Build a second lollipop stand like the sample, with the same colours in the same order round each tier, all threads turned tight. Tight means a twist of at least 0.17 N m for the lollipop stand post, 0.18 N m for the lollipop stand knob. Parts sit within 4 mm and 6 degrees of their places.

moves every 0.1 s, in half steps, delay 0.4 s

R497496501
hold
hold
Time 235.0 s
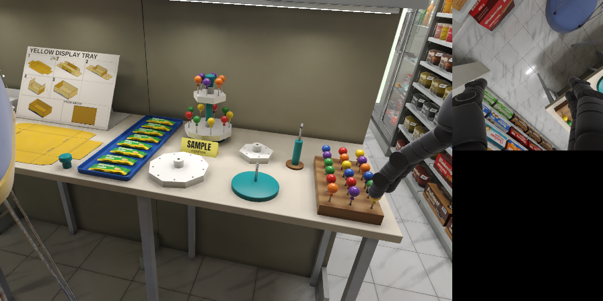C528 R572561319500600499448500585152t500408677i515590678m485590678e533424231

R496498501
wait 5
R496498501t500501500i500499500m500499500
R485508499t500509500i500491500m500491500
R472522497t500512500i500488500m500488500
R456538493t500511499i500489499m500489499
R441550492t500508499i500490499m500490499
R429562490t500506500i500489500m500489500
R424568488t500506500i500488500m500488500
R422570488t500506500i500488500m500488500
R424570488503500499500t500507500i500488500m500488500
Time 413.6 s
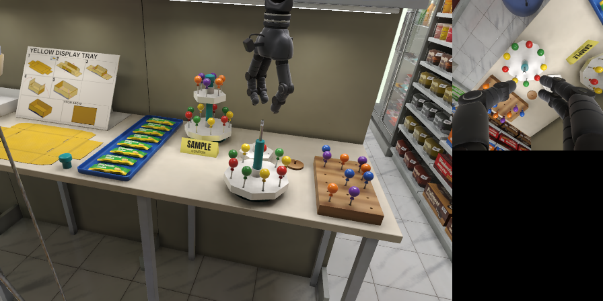C528 R532562433501600502451499587043t500466676i515532678m485533678e547380378

R499572570507476492500e534610537
R501568577507478492500e533618528
R502564579507480492500
R503562577505482491500
R502554562504486493500
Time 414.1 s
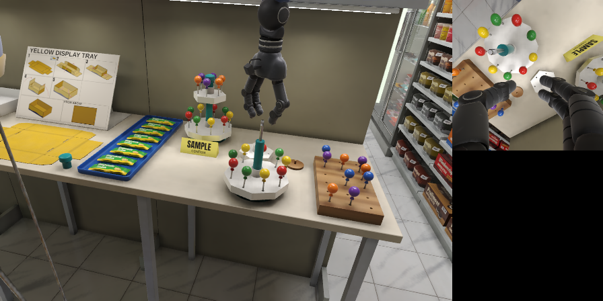C528 R533579451504600506437498577044t500466676i515532678m485533678e556403389

R500548542504492495500
R500542530503494497500
R499536515
R501526504
R499514502
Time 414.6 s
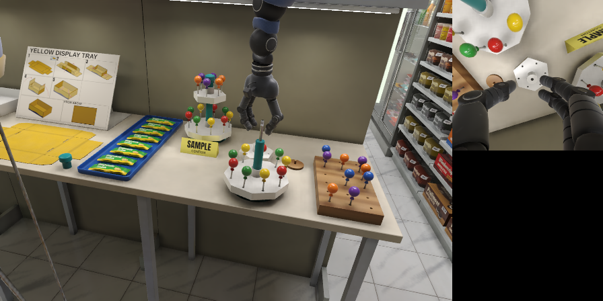C528 R534597471508599510424500565044t500466676i515532678m485533678e564435392

R497506501
hold
hold
hold
R499508497
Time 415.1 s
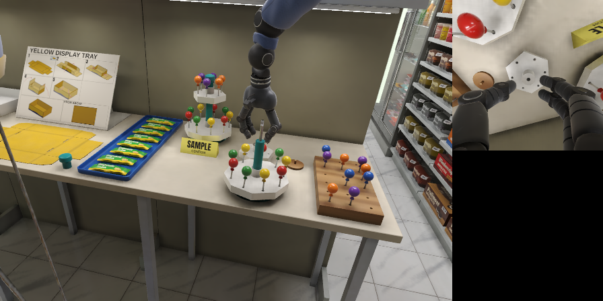C528 R535606476509599511422500563044t500466676i515532678m485533678e567459385

R501518498e501570473
R501526496
R501528496501500498500
R497526497
R496520499t500504500i500497500m500496500
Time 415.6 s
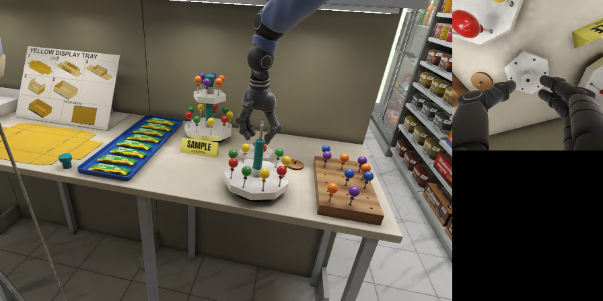C528 R534608476509599512422500563044t500466676i515532678m485533678e567463383

R498510499t500512500i500489500m500489500
R499502497m500489500
R499498497t500505500i500490500m500490500
Rt500499500i500496500m500495500
Rt500505498m500498499
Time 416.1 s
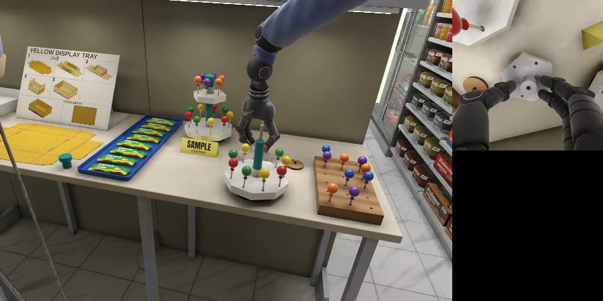C528 R535615476509599512422500563035t500471676i515529678m485529678e567479378

Rt500517494i500491497m500491497
R499494497t500527488i500483493m500484493
R499480497t500528487i500480492m500481492
R497464497i500479492m500480492
R489456494
